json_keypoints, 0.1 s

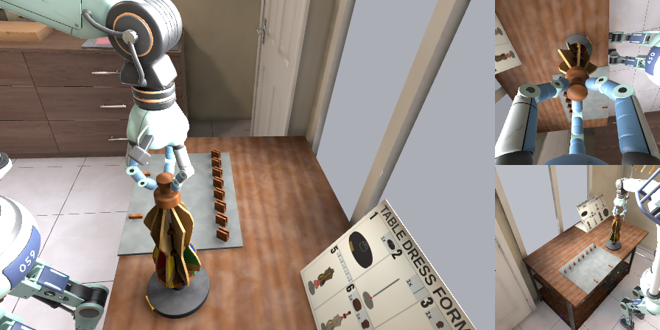R 449 -88 359, 0 1 -100, -82 57 1, 31, tips 0 -23 146, 20 11 146, -21 12 146. Base. Camera 554 -508 717, 8 79 -61, 100 -4 7
{"arm": {"points": [449.9, -89.2, 479.5, 470.1, -102.9, 359.3, 428.6, -74.1, 359.6], "thumb": [0.0, -22.9, 146.5], "index": [20.0, 11.4, 146.2], "middle": [-20.8, 11.5, 146.4]}, "base": [0.0, 0.0, 0.000]}

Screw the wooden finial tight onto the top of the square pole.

{"arm": {"points": [449.2, -89.4, 479.3, 458.7, -103.3, 359.2, 439.6, -73.9, 359.4], "thumb": [0.0, -21.9, 146.4], "index": [17.1, 10.1, 146.2], "middle": [-18.4, 10.4, 146.2]}}
